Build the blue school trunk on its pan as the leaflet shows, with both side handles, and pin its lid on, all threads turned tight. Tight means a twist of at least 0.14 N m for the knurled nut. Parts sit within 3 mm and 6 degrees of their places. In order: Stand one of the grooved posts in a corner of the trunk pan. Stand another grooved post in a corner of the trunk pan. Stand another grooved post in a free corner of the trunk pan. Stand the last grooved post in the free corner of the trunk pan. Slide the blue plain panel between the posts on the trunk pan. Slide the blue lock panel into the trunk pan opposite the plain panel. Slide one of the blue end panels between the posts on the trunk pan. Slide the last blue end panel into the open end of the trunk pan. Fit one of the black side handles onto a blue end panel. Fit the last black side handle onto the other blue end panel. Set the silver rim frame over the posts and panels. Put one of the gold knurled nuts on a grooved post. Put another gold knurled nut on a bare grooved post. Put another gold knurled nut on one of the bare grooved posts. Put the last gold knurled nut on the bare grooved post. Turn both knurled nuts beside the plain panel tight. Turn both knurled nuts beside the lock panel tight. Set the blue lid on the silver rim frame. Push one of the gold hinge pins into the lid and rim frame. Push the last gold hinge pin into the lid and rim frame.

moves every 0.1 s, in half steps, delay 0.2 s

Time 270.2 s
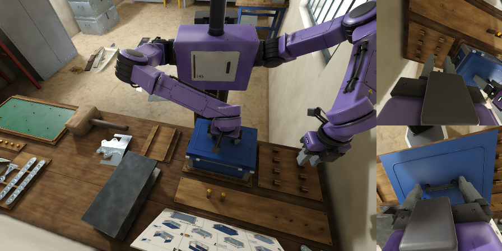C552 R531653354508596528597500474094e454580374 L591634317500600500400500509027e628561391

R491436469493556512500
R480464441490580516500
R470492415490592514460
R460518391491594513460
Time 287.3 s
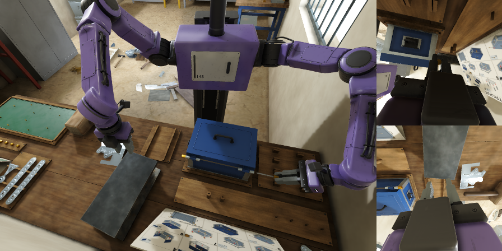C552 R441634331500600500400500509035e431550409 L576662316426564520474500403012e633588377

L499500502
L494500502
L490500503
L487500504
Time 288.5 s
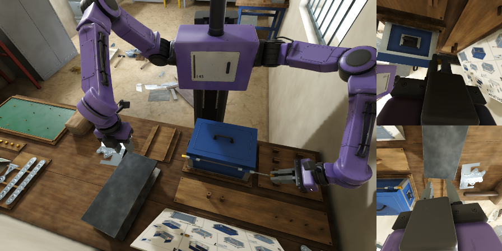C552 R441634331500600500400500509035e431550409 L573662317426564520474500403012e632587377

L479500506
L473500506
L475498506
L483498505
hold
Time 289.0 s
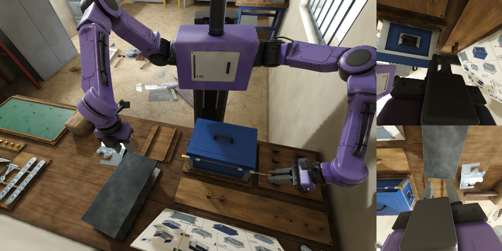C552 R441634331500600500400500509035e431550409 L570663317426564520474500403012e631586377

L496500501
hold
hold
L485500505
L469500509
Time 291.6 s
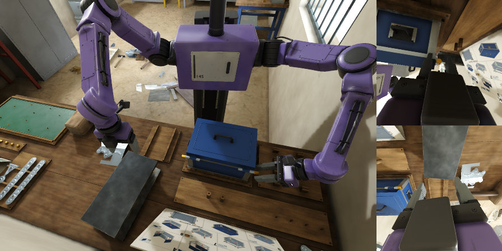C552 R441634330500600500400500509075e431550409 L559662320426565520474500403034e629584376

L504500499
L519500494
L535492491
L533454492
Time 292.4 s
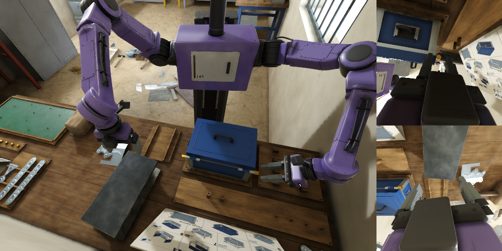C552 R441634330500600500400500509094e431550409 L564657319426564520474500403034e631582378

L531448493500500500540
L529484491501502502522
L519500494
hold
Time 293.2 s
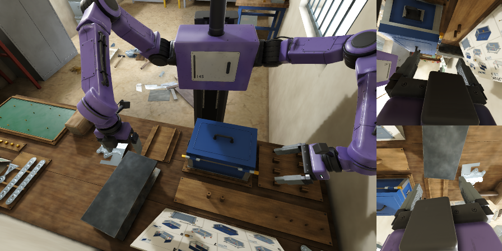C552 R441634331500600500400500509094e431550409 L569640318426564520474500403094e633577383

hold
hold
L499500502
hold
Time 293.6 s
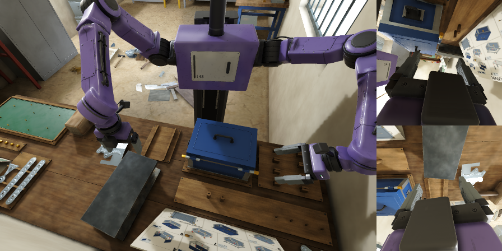C552 R441634331500600500400500509094e431550409 L569640318426564520474500403094e633577383

hold
L500500500
hold
hold
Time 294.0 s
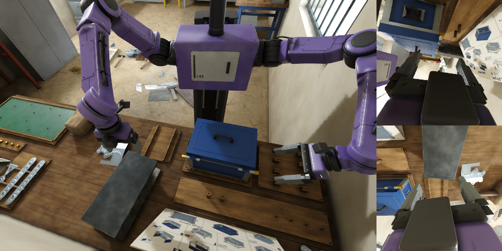C552 R441634331500600500400500509094e431550409 L569640318426564520474500403094e633577383

hold
hold
hold
hold
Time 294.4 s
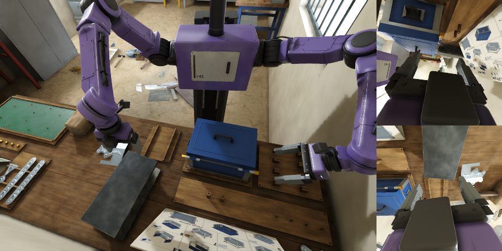C552 R441634331500600500400500509094e431550409 L569640318426564520474500403094e633577383

hold
hold
hold
hold
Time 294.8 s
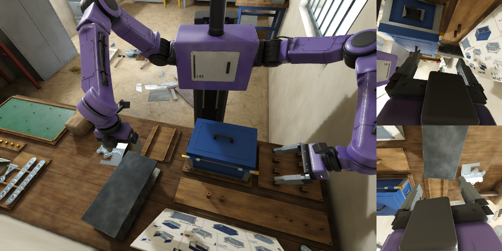C552 R441634331500600500400500509094e431550409 L569640318426564520474500403094e633577383

done
